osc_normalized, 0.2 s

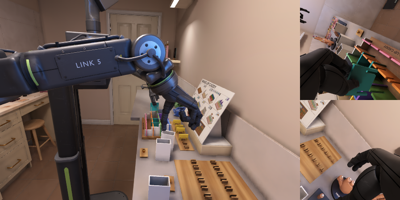R 302 -469 322, 0 0 -100, 100 0 0, 65, tips 13 1 105, 20 78 106, 5 78 105, -8 34 56, -18 33 50. L 411 153 162, 30 -17 -94, 30 95 -7, 0, tips 15 -34 104, 19 -47 106, 5 -43 105, -8 -36 47, -18 -35 43. Base. Camera 146 -783 497, 23 93 -30, 97 -22 4

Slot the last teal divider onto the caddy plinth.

[0.000, 0.000, 0.000, 0.000, 0.000, 0.000, -0.61, 0.000, 0.000, 0.000, 0.000, 0.000, 0.000, 0.000, 0.000, 0.000, 0.000, 0.000, 0.000, 0.000, 0.000, 0.000, 0.007, 0.002, -0.017, 0.024, 0.012, -0.119, 0.99, 0.000, 0.000, 0.000, 0.000, 0.000, 0.000, 0.000, 0.000, 0.000, 0.000, 0.000, 0.000, 0.000, 0.000, 0.000, 0.000, 0.000, 0.000]
